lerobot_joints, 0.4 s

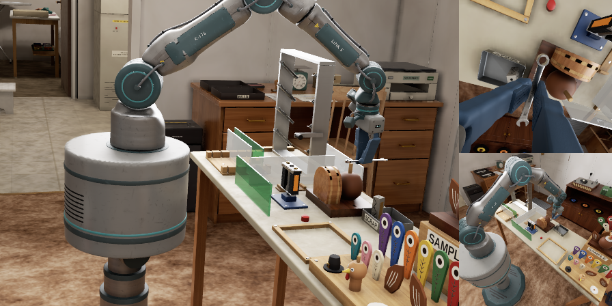R joints 36 45 84 9 48 -24, 570 -360 178, 11 7 -99, 31 95 10, 8. Torso joints 204. Base. Camera -861 -1468 658, 62 74 -26, 78 -63 7
{"j1.pos": 36.4, "j2.pos": 44.9, "j3.pos": 83.8, "j4.pos": 9.2, "j5.pos": 48.4, "j6.pos": -24.0, "grip.pos": 9, "t1.pos": 204.2, "forward.pos": 0.0, "left.pos": 0.0, "turn_left.pos": 0.0}

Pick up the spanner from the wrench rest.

{"j1.pos": 42.5, "j2.pos": 54.6, "j3.pos": 69.2, "j4.pos": 8.9, "j5.pos": 53.0, "j6.pos": -24.7, "grip.pos": 0, "t1.pos": 204.2, "forward.pos": 0.0, "left.pos": -0.1, "turn_left.pos": 0.0}
